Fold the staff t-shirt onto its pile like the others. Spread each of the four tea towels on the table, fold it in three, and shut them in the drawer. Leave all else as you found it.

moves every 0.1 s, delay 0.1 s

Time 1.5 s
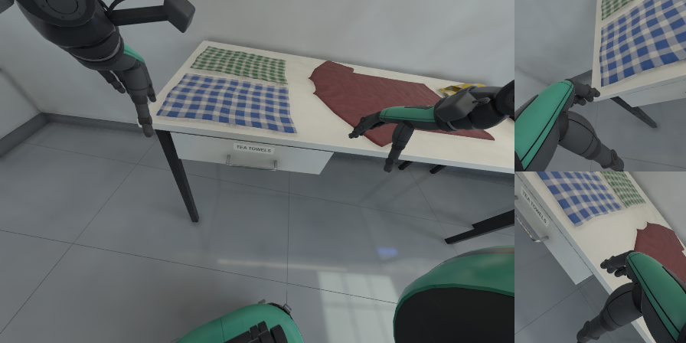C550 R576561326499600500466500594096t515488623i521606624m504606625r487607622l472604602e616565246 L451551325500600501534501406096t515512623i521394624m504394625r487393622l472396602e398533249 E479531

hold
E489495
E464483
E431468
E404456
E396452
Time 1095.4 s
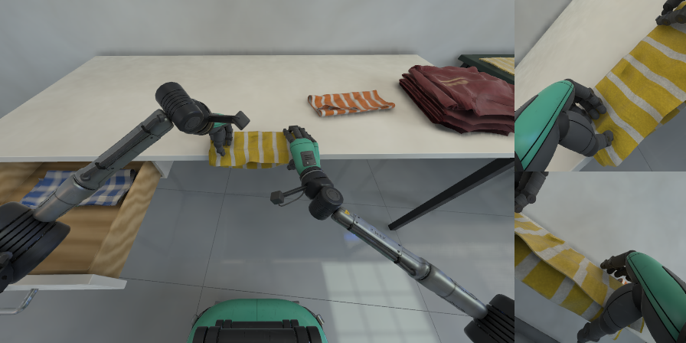C552 R523595346487564576490423563096t515489623i521605624m504605625r487605622l472601604e596586238 L474587341501600503481503402027t515474624i521431625m504433625r488437621l473435609e404567268 E500535

R500499498t500510501i500495501m500495500r500495500l500494503
R500499497t500516501i500489501m500489500r500490500l500489505
R500498496t500515501i500487501m500488500r500489500l500489504
R501498496t500513500i500489500m500488500r500489500l500489502
R501497496t500513500i500490500m500488500r500489500l500488500
R501497496t500514500i500490500m500488500r500489500l500488500
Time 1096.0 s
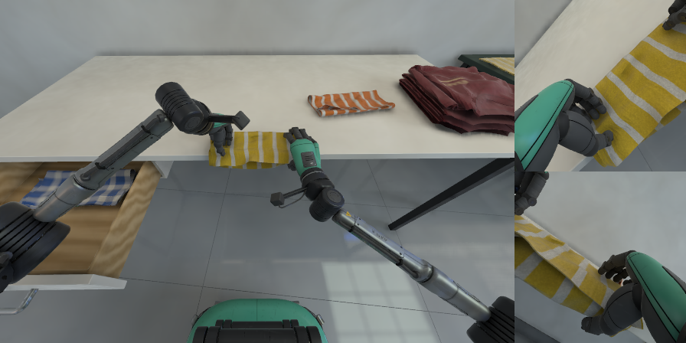C552 R523594344487564576490423563067t515507624i521589626m504590625r488591622l473585609e597586237 L474587341501600503481503402027t515474624i521431625m504433625r488437621l473435609e404567268 E500535

R500496495t500512500i500490500m500488500r500489500l500489500
R500496495t500510500i500489500m500488500r500488500l500495500
R500495495t500497500i500488500m500488500r500488500l500495500
R500494495t501506499i500497499m500498499r500493500l500501500
R500494494t502523496i500491498m500496499r500495500l500499500
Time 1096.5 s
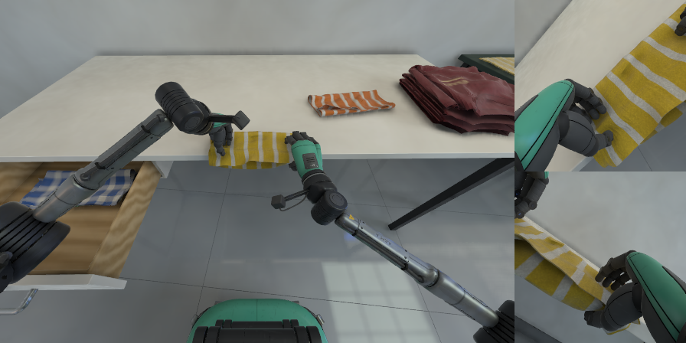C552 R523593342487564576490423563044t515513625i521572626m504572626r488573622l473572609e598585235 L474587341501600503481503402027t515474624i521431625m504433625r488437621l473435609e404567268 E500535

R501496494t503537490i500486496m500494497l500499500
R501494494t503539488i500484496m500491498r500497500
R500490494t503538487i499485496m500492498r500496500l500496500
R500489494m500492498r500496500l500496500
R501491496500501499500t503533489m500495499r500495500l500495500
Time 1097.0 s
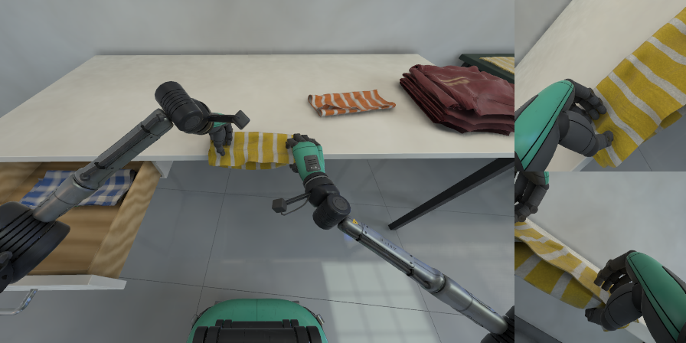C552 R523591339486564576490423563020t517526624i520559622m504563623r488567622l473570609e600584234 L474587341500600503481503402027t515474624i521432625m504433625r488437621l473435609e404567268 E500535

R501490498t501525492i500496499m500497500r500495500l500494500
R501489496t500519495i501499501m500500502r500495500l500495500
R502494498t499509498i501504503r500495500l500495500
R501499501t498499501i501505503
R500500500t499495502m500500501r500497500l500497500
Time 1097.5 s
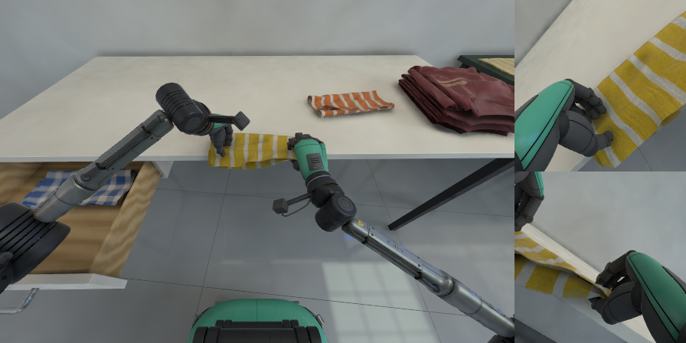C552 R524588338487563576490422562004t517540621i521558624m504561624r488560622l473562609e601584234 L474587341500600503481503402027t515474624i521432625m504433625r488437621l473435609e404567268 E500535

R500498498t499496502 L500501499500499500500
R500498498t499491502i500506501m500505501r500508500l500507500
R500498499t499489502i500508501m500507501r500511500l499511500
Rr500509499l500508500
Rl500504500
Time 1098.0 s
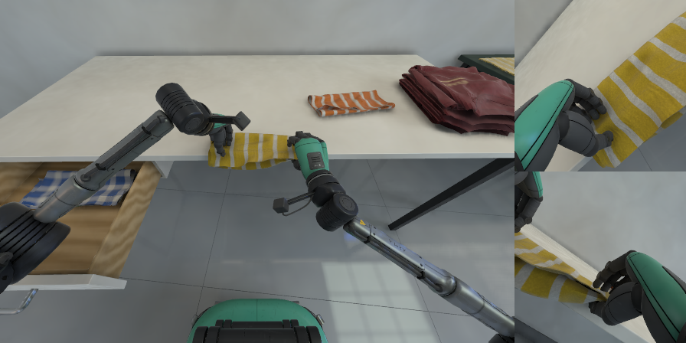C552 R524587337487564576490423563020t515530624i521565625m504565625r488565622l473566609e601583234 L474587341501600503482503402027t515474624i521432625m504433625r488437621l473435609e404567268 E500535

Rt500499500r500501500
Rl500501500 L500500500500500500500
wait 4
R500500499t500504500i500496500m500495500r500496500l500496500
R500501498t500505500i500494500m500494500r500495500l500495500
R500501498t500505500m500494500r500495500l500495500
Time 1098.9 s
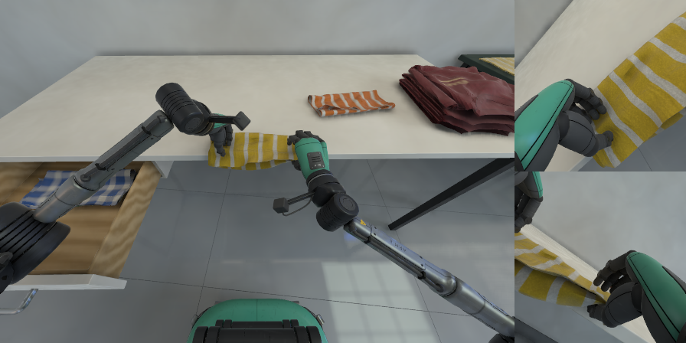C552 R524587337487564576490423563021t515528624i521565626m504564626r487566622l473567609e601583234 L474587341501600503482503402027t515474624i521432625m504433625r488437621l473435609e404567268 E500535

R500502498t500504500i500494500m500494500r500495500l500495500
R500502498t500504500i500494500m500494500r500495500l500495500
R500502497t500504500i500494500m500494500r500494500l500495500
Rt500505500i500494500m500494500r500494500l500495500
R500501498t500505500i500494500m500494500r500494500l500495500
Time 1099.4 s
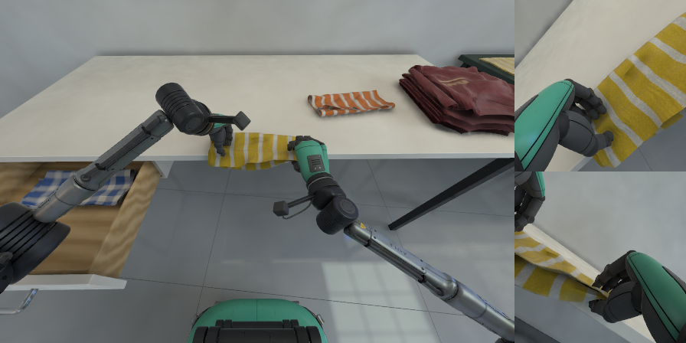C552 R524588336487564576490423563008t515534624i521557626m504556626r487558622l473561609e601583233 L474587341501600503482503402027t515474624i521432625m504433625r488437621l473435609e404567268 E500535

Rt500505500i500494499m500494499r500494500l500495500
Rt500505500i500493499m500493499r500494500l500494500
Rt500507499i500493498r500494500l500494500
Rt500509497i499495498m501496498r500495500l500494500
Rt502524491i498488495m501492495
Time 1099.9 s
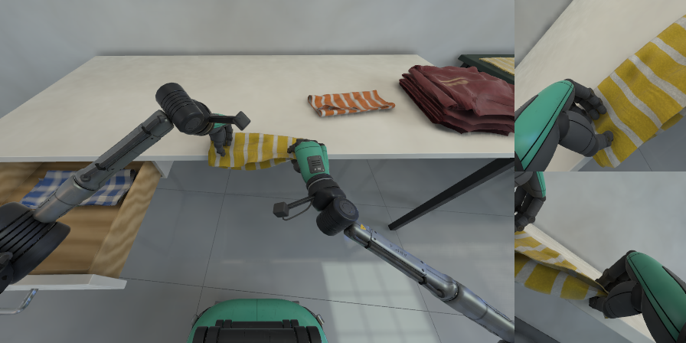C552 R524588335487564576490423563001t515535626i522552626m503551627r487549622l473552610e601583232 L474587341501600503482503402027t515474624i521432625m504433625r488437621l473435609e404567268 E500535

Rt504536483i497481491m501488493
Rt505539481i497478490m501487493
hold
L500500500
Rt504538480i496477489m504487493 L499496500t500508502i500492502m500492501r500491502l499493501
